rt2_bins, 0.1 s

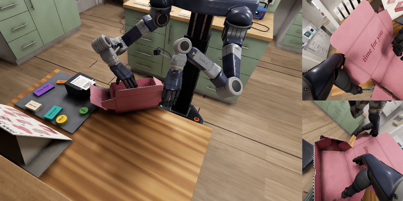R 494 -195 973, 7 3 -100, 5 100 4, 96, tips 15 -12 123, 21 104 125, 4 107 126, -13 107 122, -28 105 102. L 490 22 1002, 1 -5 -100, -98 -19 0, 84, tips 15 3 125, 21 -96 125, 4 -97 125, -13 -97 121, -28 -96 107. Base. Camera 1065 196 1609, -62 -27 -73, -44 90 4

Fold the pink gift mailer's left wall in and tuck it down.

0 128 128 121 127 128 129 0 128 128 128 128 128 128 128 128 128 128 128 128 128 128 128 128 128 128 128 128 128 33 128 128 128 128 128 128 128 128 128 128 128 128 128 128 128 128 128 128
